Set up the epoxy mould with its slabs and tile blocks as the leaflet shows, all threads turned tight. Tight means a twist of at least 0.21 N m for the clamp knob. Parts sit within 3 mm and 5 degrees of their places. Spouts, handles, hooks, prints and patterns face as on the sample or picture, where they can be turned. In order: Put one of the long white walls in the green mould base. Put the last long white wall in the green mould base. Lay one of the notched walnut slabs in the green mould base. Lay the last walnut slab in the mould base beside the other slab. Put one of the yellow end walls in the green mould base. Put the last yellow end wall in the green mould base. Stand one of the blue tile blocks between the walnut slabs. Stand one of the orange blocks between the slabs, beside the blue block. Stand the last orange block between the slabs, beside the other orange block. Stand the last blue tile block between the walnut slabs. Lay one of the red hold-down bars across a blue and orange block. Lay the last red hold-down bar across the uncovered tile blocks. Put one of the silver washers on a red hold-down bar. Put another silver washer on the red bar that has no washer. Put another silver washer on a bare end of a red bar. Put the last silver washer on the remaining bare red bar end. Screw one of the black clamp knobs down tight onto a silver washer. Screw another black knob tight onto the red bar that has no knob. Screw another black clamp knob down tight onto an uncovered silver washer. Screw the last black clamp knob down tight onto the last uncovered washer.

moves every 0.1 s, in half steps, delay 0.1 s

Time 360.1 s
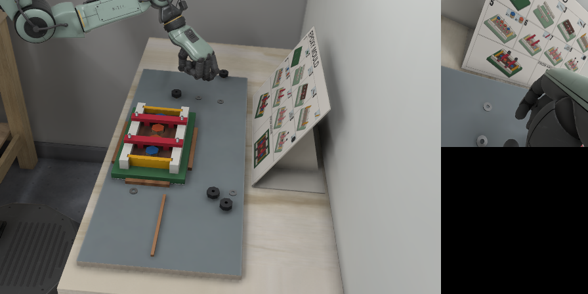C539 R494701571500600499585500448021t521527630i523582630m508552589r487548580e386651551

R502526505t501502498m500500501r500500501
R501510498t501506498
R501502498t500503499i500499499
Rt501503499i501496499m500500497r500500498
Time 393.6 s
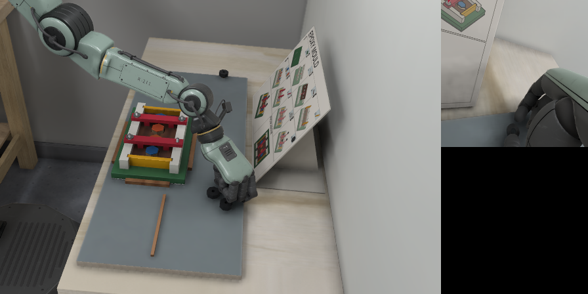C539 R520722468500600500570500429010t522536629i523577630m508552589r486548580e418638513

Rt500501499i501495500
Rt500502499i500495500
Rt500503500i500496501
Rt500503500i500496500
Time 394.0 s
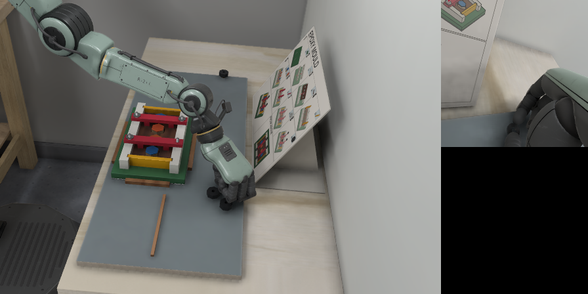C539 R520722468500600500570500429005t522538628i524571630m508552589r486548580e418638513

Rt500498500i500500501
Rt500500499i500499499m500500499r500500499
Rm500500498r500500497
Rt500502500i500498500m500500497
Rr500500497
R499500502m500500498
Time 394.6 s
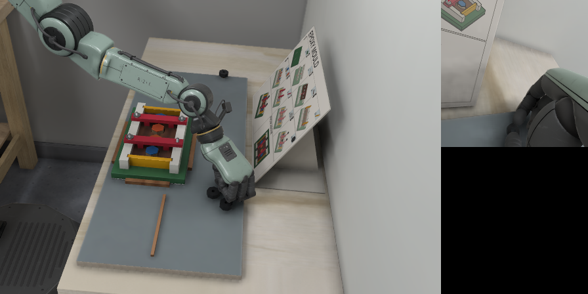C539 R520722468500600500570500429005t522538629i524570630m508552587r486548577e418638513

R499498502
R499492502t500502499i500498499
R500486500
R500482500
